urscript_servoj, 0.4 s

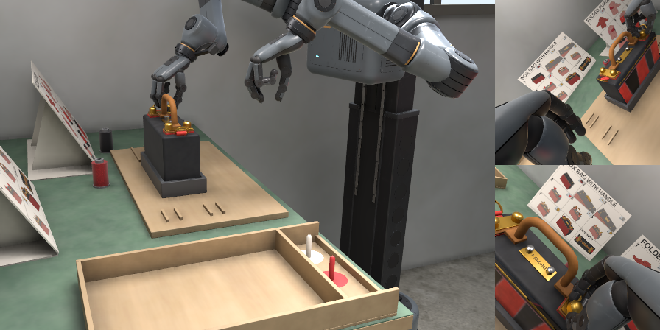R joints 106 64 -116 115 58 -51 94, 620 -138 193, -1 0 -100, 100 -9 -1, 11, tips 17 35 122, 25 64 124, 6 60 123, -13 41 65. L joints 38 63 -14 109 76 -82 4, 600 267 288, -1 1 -100, -82 57 1, 22, tips 17 -27 124, 25 -66 125, 6 -66 125, -13 -41 66. Torso joints 700. Base. Camera 1334 1164 519, -57 -76 -32, -80 60 1
servoj([1.8547, 1.1176, -2.0297, 2.0082, 1.0149, -0.8835, 1.6326]) # right
rq_move(227) # right
set_thumb([0.017, 0.035, 0.122]) # right
set_index([0.025, 0.064, 0.124]) # right
set_middle([0.006, 0.060, 0.123]) # right
set_ring([-0.013, 0.041, 0.065]) # right
servoj([0.6569, 1.0952, -0.2437, 1.9014, 1.3264, -1.4247, 0.0620]) # left
rq_move(195) # left
set_thumb([0.017, -0.027, 0.124]) # left
set_index([0.025, -0.066, 0.125]) # left
set_middle([0.006, -0.066, 0.125]) # left
set_ring([-0.013, -0.041, 0.066]) # left
set_torso([0.700])
set_base([0.000, 0.000, 0.0000])

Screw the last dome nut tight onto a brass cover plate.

servoj([1.8638, 1.0099, -2.0011, 1.9635, 1.0997, -1.1131, 1.9215]) # right
rq_move(255) # right
set_thumb([0.020, 0.062, 0.111]) # right
set_index([0.024, 0.049, 0.119]) # right
set_middle([0.006, 0.047, 0.117]) # right
set_ring([-0.013, 0.041, 0.061]) # right
servoj([0.6564, 1.0953, -0.2430, 1.8972, 1.3281, -1.4237, 0.0581]) # left
set_thumb([0.016, -0.028, 0.124]) # left
set_index([0.025, -0.066, 0.124]) # left
set_middle([0.006, -0.067, 0.125]) # left
set_ring([-0.013, -0.040, 0.066]) # left
set_base([0.000, 0.000, 0.0002])
